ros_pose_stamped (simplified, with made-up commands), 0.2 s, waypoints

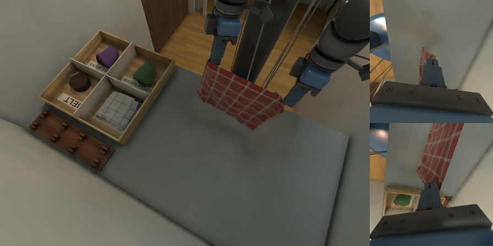R 316 -49 310, 29 0 -96, 78 57 24, 2. L 317 183 275, 24 -1 -97, 97 0 24, 1. Base. Camera 664 74 731, -30 -22 -93, -50 86 -4
right_pose: {position: {x: 0.3163, y: -0.0494, z: 0.3101}, orientation: {x: 0.457, y: 0.877, z: 0.069, w: 0.129}}
right_gripper: {position: 0.0018}
left_pose: {position: {x: 0.3167, y: 0.1826, z: 0.2748}, orientation: {x: 0.703, y: 0.701, z: 0.083, w: 0.089}}
left_gripper: {position: 0.0015}
base: {forward: 0.0000, left: 0.0000, turn_left: 0.000}

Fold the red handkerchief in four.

right_pose: {position: {x: 0.3168, y: -0.0525, z: 0.3107}, orientation: {x: 0.459, y: 0.876, z: 0.065, w: 0.133}}
right_gripper: {position: 0.0000}
left_pose: {position: {x: 0.3161, y: 0.1854, z: 0.2738}, orientation: {x: 0.702, y: 0.702, z: 0.086, w: 0.084}}
left_gripper: {position: 0.0000}
base: {forward: 0.0000, left: 0.0001, turn_left: 0.000}
